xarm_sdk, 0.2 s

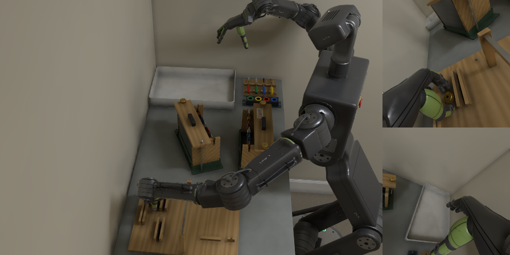R 470 -247 330, 0 0 -100, 100 1 0, 96, tips 15 -12 123, 21 106 124, 4 106 125, -13 107 122, -28 104 102. L 519 410 25, 0 0 -100, -51 86 0, 31, tips 15 -24 124, 24 -70 126, 6 -70 125, -10 -40 66, -21 -39 59. Base. Camera -61 1376 1390, 30 -68 -67, -92 -40 -1
right.set_servo_cartesian([470.0, -246.7, 329.6, -179.8, 0.1, 90.5])
right.set_gripper_position(850)
right.move_thumb(14.9, -12.0, 123.1)
right.move_index(21.1, 105.6, 124.2)
right.move_middle(3.9, 106.3, 125.3)
right.move_ring(-12.5, 106.7, 121.6)
right.move_little(-28.1, 104.4, 102.2)
left.set_servo_cartesian([518.7, 410.2, 25.1, -180.0, 0.0, -149.4])
left.set_gripper_position(277)
left.move_thumb(15.0, -23.9, 124.0)
left.move_index(23.8, -70.0, 125.8)
left.move_middle(5.9, -70.5, 125.0)
left.move_ring(-9.6, -40.2, 66.4)
left.move_little(-20.7, -39.0, 59.3)
base.move(0.0, 0.0, 0.0)

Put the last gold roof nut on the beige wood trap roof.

right.set_servo_cartesian([470.1, -246.6, 329.5, -179.8, 0.0, 90.5])
left.set_servo_cartesian([518.6, 410.4, 25.3, -180.0, 0.0, -149.4])
left.set_gripper_position(194)
left.move_thumb(15.0, -27.9, 124.0)
left.move_index(23.8, -63.1, 124.8)
left.move_middle(5.9, -66.6, 125.0)
left.move_ring(-10.1, -39.5, 65.8)
left.move_little(-20.4, -39.1, 59.1)
base.move(0.1, 0.1, 0.0)
